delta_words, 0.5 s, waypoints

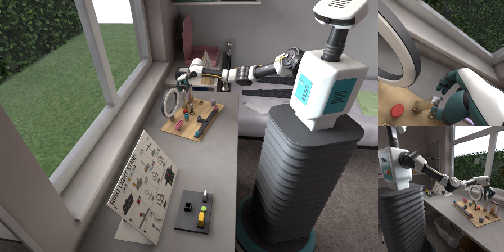R -76 844 1452, 0 100 0, -89 1 45, 34, tips 15 22 124, 24 71 125, 6 72 125, -10 41 66, -21 39 60. Base. Camera 1002, -3 63 78, 100 4 0

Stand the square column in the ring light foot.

R down 25 tipaway 0 close 1t500500500i500500500m500501500r500500500l500500500 B500500500
